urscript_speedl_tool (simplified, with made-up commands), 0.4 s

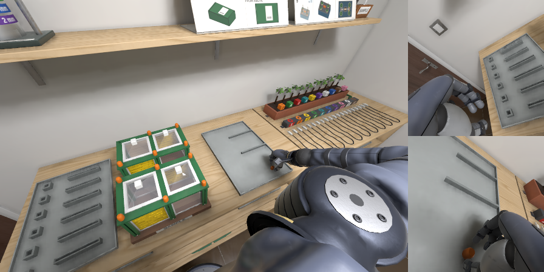R 365 658 465, 0 100 0, -16 0 99, 16, tips 15 25 125, 15 69 125, 6 43 74, -10 40 66, -21 39 60. L -520 344 -23, 0 100 0, 62 0 -78, 18, tips 15 -30 124, 24 -63 125, 6 -64 126, -10 -40 66, -22 -39 59. Base. Head -38 44. Camera 695, 0 69 72, 100 0 0

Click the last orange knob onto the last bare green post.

right: speedl(in_tool([-0.002, 0.000, 0.021, 0.00, 0.00, 0.00]), a=5)
right: rq_move(241)
right: set_thumb([0.000, 0.013, 0.000])
right: set_index([0.001, -0.012, 0.000])
right: set_middle([0.000, 0.000, 0.000])
right: set_ring([0.000, 0.000, 0.000])
right: set_little([0.000, 0.000, 0.000])
left: speedl(in_tool([0.000, 0.000, 0.000, 0.00, 0.00, 0.00]), a=5)
left: rq_move(207)
left: set_thumb([0.000, 0.000, 0.000])
left: set_index([0.000, 0.000, 0.000])
left: set_middle([0.000, 0.000, 0.000])
left: set_ring([0.000, 0.000, 0.000])
left: set_little([0.000, 0.000, 0.000])
set_base([0.000, 0.000, 0.000])
set_head([0.00, 0.00])
